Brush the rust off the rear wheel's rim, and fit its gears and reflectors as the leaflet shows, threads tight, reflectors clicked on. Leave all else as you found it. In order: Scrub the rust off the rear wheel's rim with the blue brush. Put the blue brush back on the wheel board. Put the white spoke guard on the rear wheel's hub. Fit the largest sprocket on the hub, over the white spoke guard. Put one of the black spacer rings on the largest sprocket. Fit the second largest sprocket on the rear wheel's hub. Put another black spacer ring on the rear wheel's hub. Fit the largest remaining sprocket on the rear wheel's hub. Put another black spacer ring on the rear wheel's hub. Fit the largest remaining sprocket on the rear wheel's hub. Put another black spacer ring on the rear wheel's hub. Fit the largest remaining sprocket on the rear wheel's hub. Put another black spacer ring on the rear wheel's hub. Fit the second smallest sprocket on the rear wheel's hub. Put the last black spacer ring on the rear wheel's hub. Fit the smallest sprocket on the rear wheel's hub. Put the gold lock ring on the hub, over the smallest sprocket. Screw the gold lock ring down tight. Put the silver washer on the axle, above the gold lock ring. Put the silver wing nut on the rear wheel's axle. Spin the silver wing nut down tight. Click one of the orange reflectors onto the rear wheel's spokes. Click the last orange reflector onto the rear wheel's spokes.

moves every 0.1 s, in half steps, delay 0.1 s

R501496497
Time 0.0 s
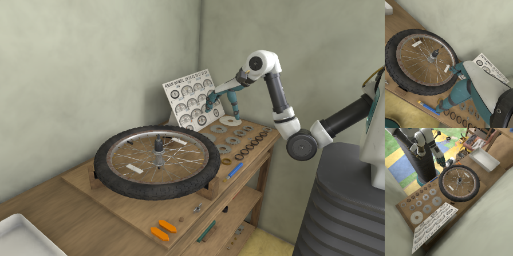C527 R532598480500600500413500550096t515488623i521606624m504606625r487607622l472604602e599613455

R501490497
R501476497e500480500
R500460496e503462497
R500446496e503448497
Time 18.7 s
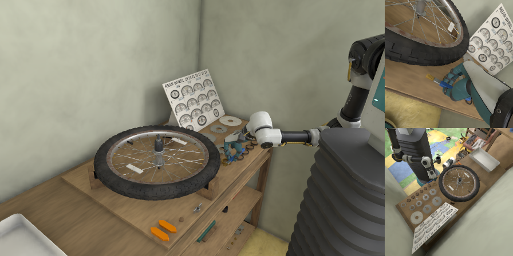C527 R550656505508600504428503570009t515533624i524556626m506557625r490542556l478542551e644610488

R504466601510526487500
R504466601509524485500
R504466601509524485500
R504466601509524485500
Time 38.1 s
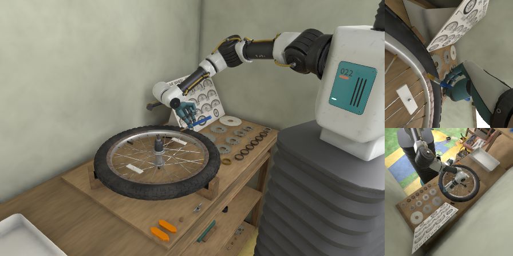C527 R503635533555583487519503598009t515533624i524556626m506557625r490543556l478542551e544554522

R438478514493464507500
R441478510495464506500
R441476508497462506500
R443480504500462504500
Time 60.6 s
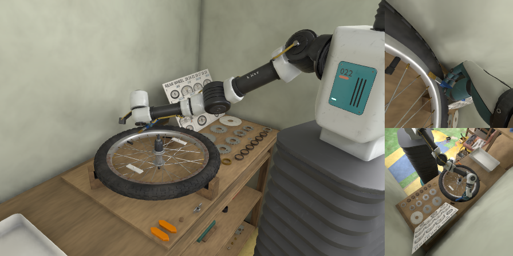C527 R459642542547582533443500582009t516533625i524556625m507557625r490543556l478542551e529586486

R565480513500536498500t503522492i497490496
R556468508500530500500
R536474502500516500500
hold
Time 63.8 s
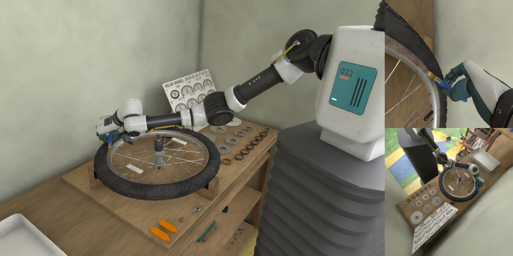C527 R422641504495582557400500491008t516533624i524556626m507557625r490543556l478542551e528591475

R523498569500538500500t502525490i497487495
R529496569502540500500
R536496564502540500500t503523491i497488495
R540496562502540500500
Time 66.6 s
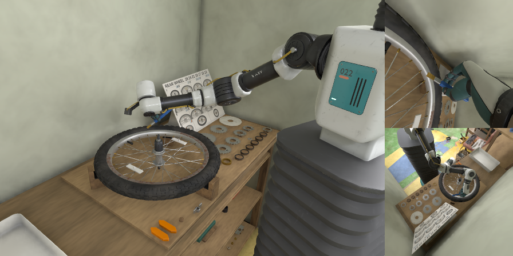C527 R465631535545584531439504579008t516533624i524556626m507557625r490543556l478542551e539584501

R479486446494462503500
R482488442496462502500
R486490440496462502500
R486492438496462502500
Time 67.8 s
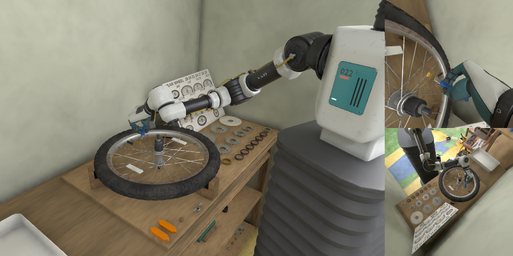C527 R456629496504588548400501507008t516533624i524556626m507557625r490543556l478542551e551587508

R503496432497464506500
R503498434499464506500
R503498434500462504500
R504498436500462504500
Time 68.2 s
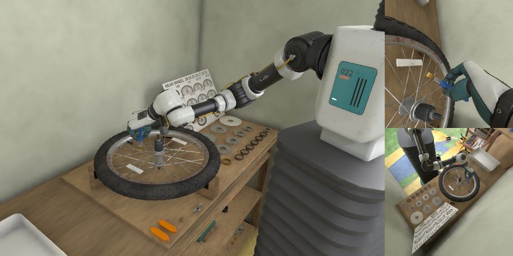C527 R456629482488588547402497480008t516533624i524556626m507557625r490543556l478542551e554590507

R504498438502462504500
R504500442502462504500
R504500444502462504500
R503502446504462502500
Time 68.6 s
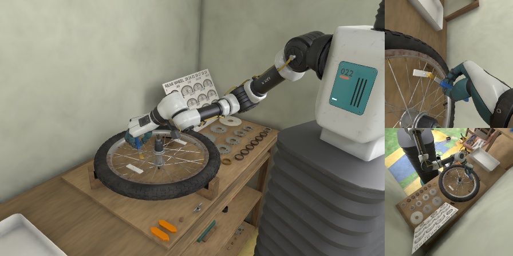C527 R456629470473586542411495454008t516533624i524556626m507557625r490543556l478542551e557593505

R501504448506462501500
R501504448506462501500
R501506452504464500500
R501506454504462500500
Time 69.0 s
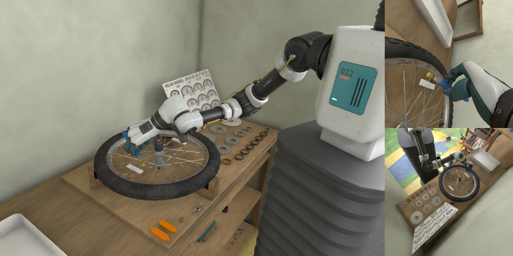C527 R455630459461585537427497431008t516533624i524556626m507557625r490543556l478542551e558597501

R501506454506462501500
R502506456506462501500
R502506456504462500500
R502506456504462498500
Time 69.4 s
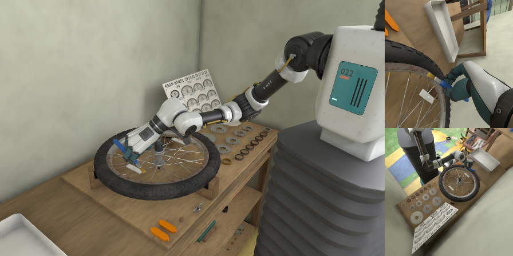C527 R455632450452583528449500414008t516533624i524556626m507557625r490543556l478542551e557599498

R505506454504462500500
R505504454502462502500
R507502454500462502500
R509498455500462502500
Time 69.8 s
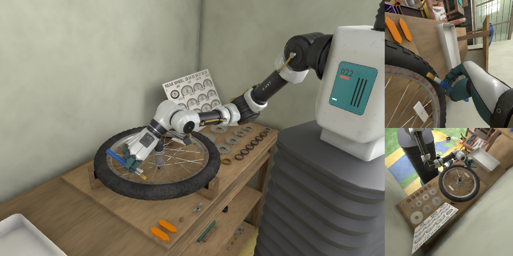C527 R456634440445582515475501403008t516533624i524556626m507557625r490543556l478542551e555600495

R511496455500462504500
R510496457498464504500
R508496459498468504500
R505496468498476502500
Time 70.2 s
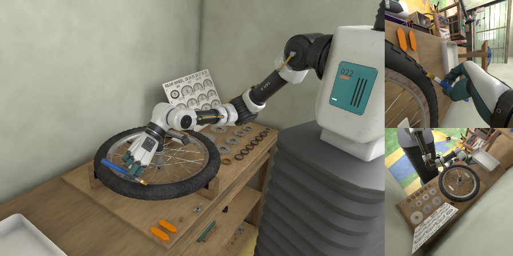C527 R457634430441580500501500400008t516533624i524556626m507557625r490543556l478542551e553601493

hold
hold
R502498500500500500500
hold
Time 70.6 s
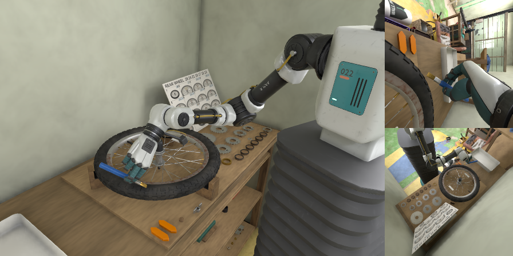C527 R457634429441580496506500400008t516533624i524556626m507557625r490543556l478542551e552600492

B502500495
R502496498 B508499482
B514498467
B516498462
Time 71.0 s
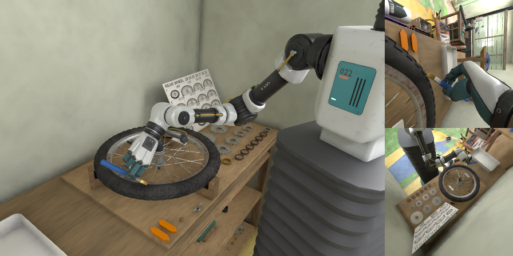C527 R456633435440580499501500400008t516533624i524556626m507557625r490543556l478542551e553600494

B513499471
hold
hold
R510492500500500502500
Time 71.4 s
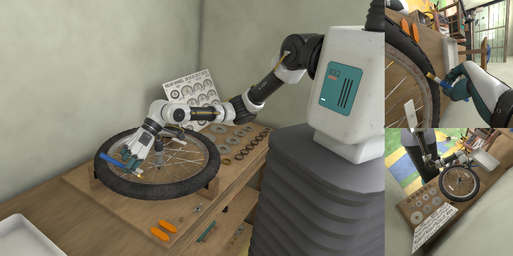C527 R453634441441581502496500400008t516533624i524556626m507557625r490543556l478542551e554600495

hold
R500498498
hold
hold
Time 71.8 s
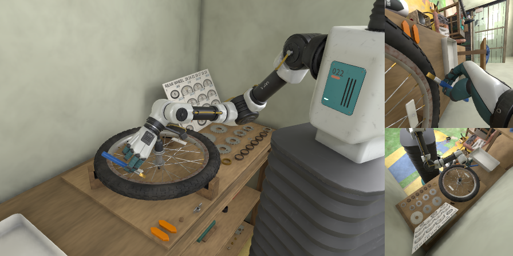C527 R454634442440580502496500400008t516533624i524556626m507557625r490543556l478542551e554600495

hold
hold
Ri498489496m498489495
hold
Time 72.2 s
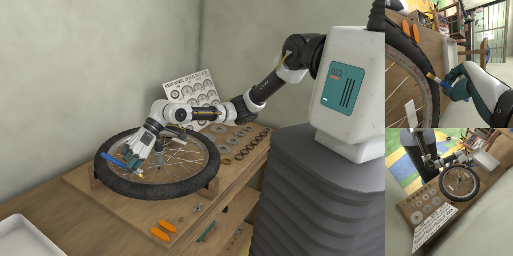C527 R454634442440580502496500400008t516533624i524556626m507557625r490543556l478542551e554600495

R500506498
R500518498
R500518498t502523491m500491495
hold
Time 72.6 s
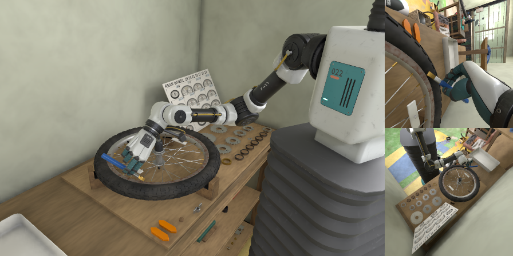C527 R454637442440580502496500400009t516533624i524557626m506557625r490543556l478542551e555602494

hold
hold
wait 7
R500498500
R498498500
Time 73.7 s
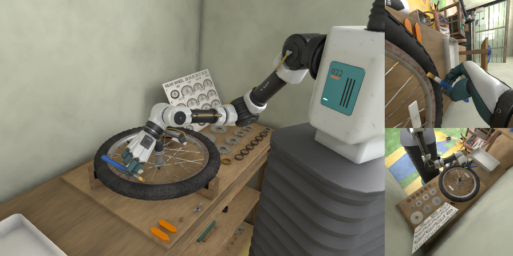C527 R454637442440580502496500400009t516533624i524557626m506557625r490543556l478542551e555602494

hold
hold
R528500492500486500500
R554502486500472500500
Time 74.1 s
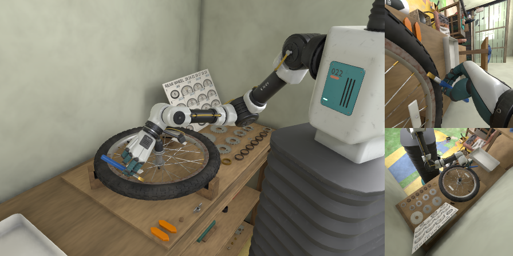C527 R454637442440580502497500400009t516533624i524557626m506557625r490543556l478542551e555601495

R566500488500464500500i497487495
R562498490500464500500
R560496492500464500500
R560496494500464500500
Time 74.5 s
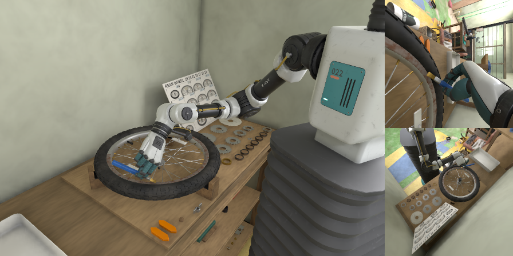C527 R467638439441580487521500402009t516533624i524557626m506557625r490543556l478542551e558594505

R560498498500464500500
R560498502500466500500
R560496506500466498500
R558498510500464498500
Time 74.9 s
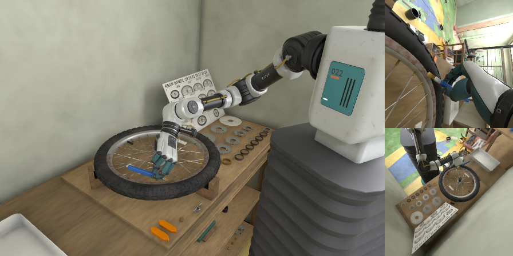C527 R480638439446580473545500411009t516533624i524557626m506557625r490543556l478542551e558583515

R558502514500464500500
R550508514500468500500
R514514502500492498500
R474520488500516498500
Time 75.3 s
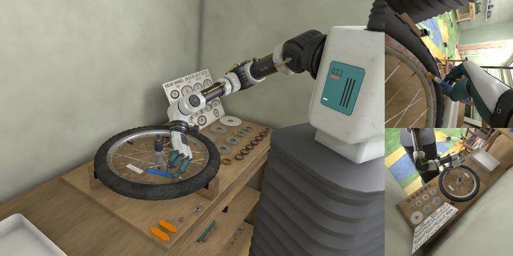C527 R491639441454580462564501423009t516533624i524557626m506557625r490543556l478542551e557575520

R446514480500532500500
R434504480500538500500
R432498486500540500500
R432498492500540500500
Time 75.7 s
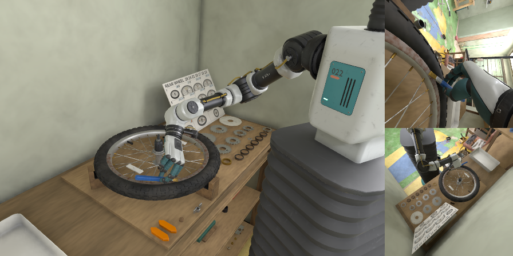C527 R479642439447580473545499411009t516533624i524556626m506557625r490543556l478542551e559590510

R432498496500540502500
R432498500502540502500
R434498506502540502500
R432498510500542502500
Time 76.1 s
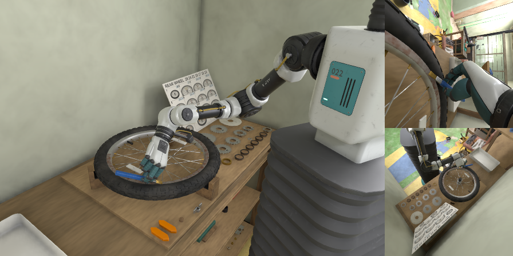C527 R464642439442581489518500402009t516533624i524556626m506557625r490543556l478542551e558600498

R434498516500542502500
R436498520502540502500
R438498526502540502500
R440498530500540502500
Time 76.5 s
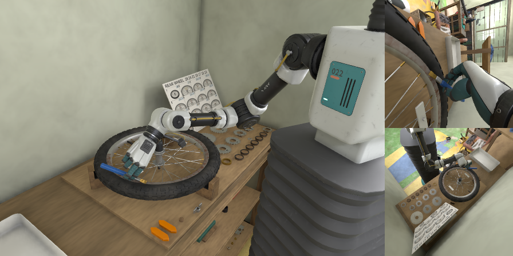C527 R450642444441581507488500401009t516533624i524556626m506557625r490543556l478542551e554604488

R442498534500540502500
R444496536502540502500
R448496540502540502500
R452498544502540502500
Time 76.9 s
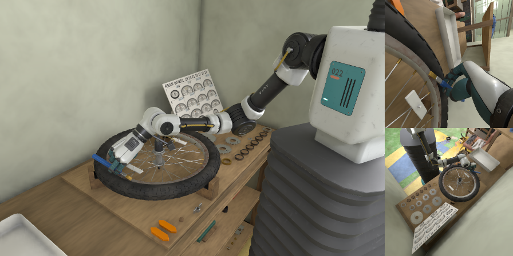C527 R438642452446581523460500408009t516533624i524556626m506557625r490543556l478542551e548605481

R454498548502540502500
R458496550502540502500
R462496552502540502500
R466498556502540502500
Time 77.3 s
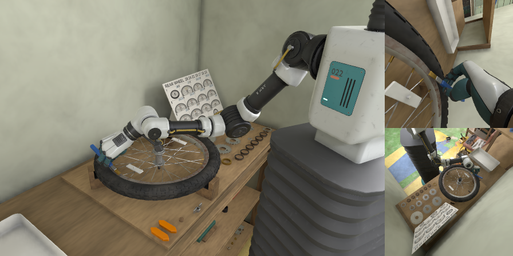C527 R429642463455581538435500424009t516533624i524556626m506557625r490543556l478542551e542604475

R470498560502540502500
R476496562502540502500
R480496562502540500500
R484496562502540500500
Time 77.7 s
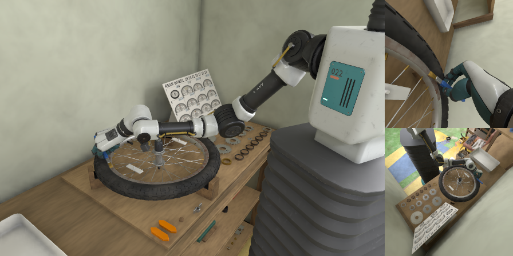C527 R423642476468581550416500446009t516533624i524556626m506557625r490543556l478542551e536601472

R490496564502540502500
R494496566502540502500
R498496568502540500500
R502496568502540500500
